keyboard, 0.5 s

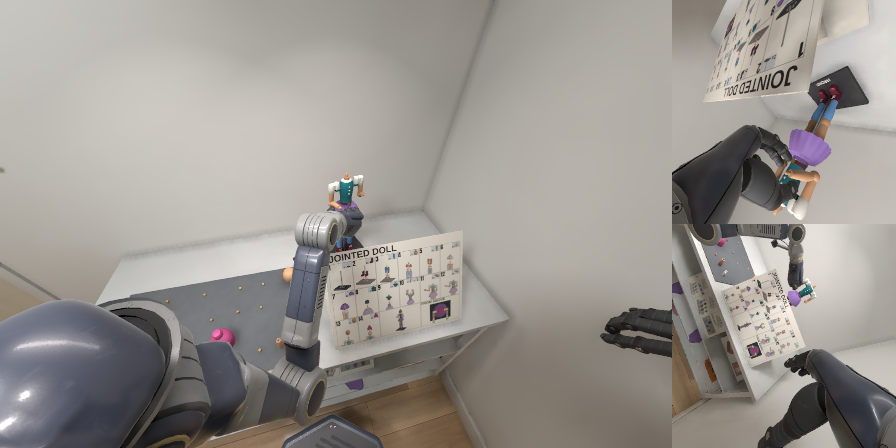R 456 355 90, 26 94 22, -62 0 78, 96, tips 15 -12 123, 21 106 124, 4 106 125, -13 107 122, -28 104 102. L 7 421 505, -18 18 97, -79 -62 -3, 26, tips 15 -26 125, 24 -67 125, 6 -67 125, -10 -41 65, -22 -40 59. Base. Camera 729, 0 68 74, 100 0 0

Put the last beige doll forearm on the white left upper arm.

L> d6 r7 s34 little -1 1 0
